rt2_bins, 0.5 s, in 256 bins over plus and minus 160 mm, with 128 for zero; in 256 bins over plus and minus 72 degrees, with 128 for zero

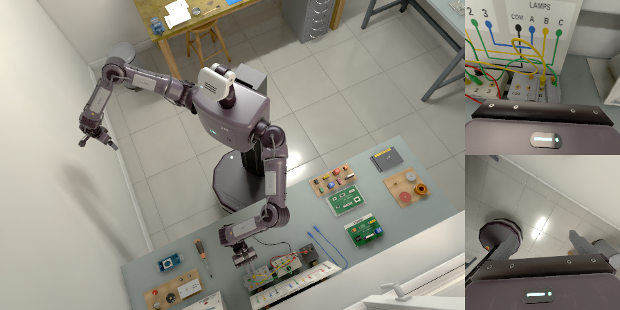R 403 -592 211, 0 0 -100, 0 -100 0, 110. L 549 397 84, 45 72 -53, 85 -53 0, 11. Base. Camera 585 482 1729, -28 -28 -92, -54 84 -9

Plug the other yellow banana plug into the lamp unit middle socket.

0 128 128 128 128 128 128 0 129 130 118 126 130 129 255 128 128 128
